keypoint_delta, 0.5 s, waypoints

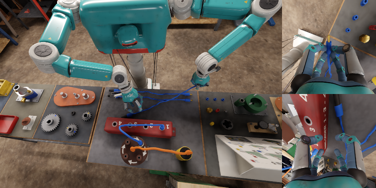R -82 668 266, 25 89 -38, 71 9 70, 47, tips 0 -30 123, 30 0 123, 0 30 123, -30 0 123. L 277 695 403, 14 99 5, 89 -11 -44, 11, tips 0 13 120, 14 0 121, 0 -12 122, -10 0 122. Base. Camera 1628, -7 89 46, 100 8 0

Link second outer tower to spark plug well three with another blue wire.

R496530520460497498420525510t500500500i500500500m500500500r500500500 L500500500490501505510499495t500485490i474500483m500527480r528500479 B500500500
